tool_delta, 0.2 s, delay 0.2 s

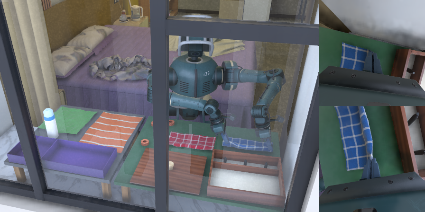R 328 1005 1351, 42 90 -10, -23 0 -97, 2. L 531 1006 1299, 36 93 -9, -24 0 -97, 2. Base. Camera 1053, -1 51 86, 100 1 0

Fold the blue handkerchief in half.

R491529520500500500518 L491529520500500500518 B500500500
